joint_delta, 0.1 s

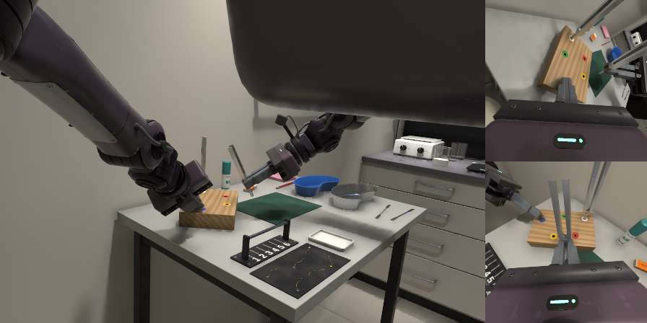R joints 42 77 -73 79 -17 32 -131, 549 -411 83, 58 56 -59, 74 -66 10, 5. L joints 69 -11 -117 47 -4 3 132, 570 -270 53, 32 -75 -57, -49 -65 58, 0. Torso joints 722. Camera 35 201 297, 65 -74 -20, -74 -67 7

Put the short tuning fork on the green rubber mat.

R573488477473361465425495 L498497499495498502500501
